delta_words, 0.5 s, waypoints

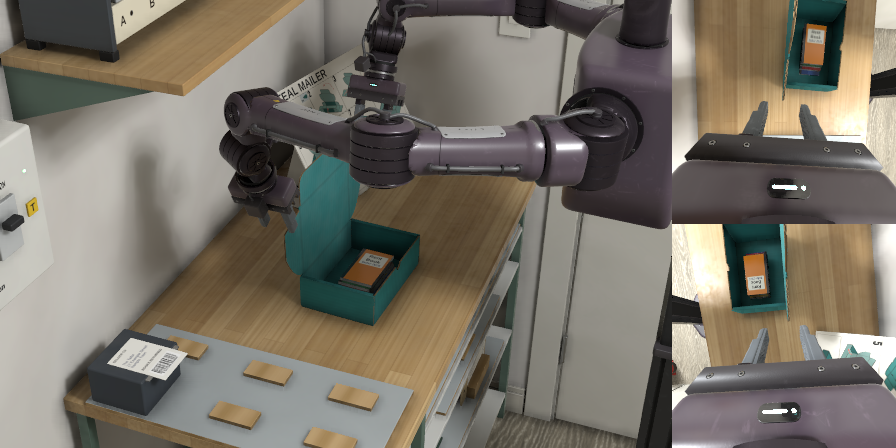R 59 967 1906, -18 90 -39, -90 1 43, 45. L -113 967 1568, 21 90 38, 90 -3 -43, 45. Base. Camera 1199, 0 53 85, 100 1 0

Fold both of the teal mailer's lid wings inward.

R left 22 down 53 near 23 tipnear 1 tipright 2 close 39 L right 10 down 53 away 22 tipaway 0 close 40 B500500500
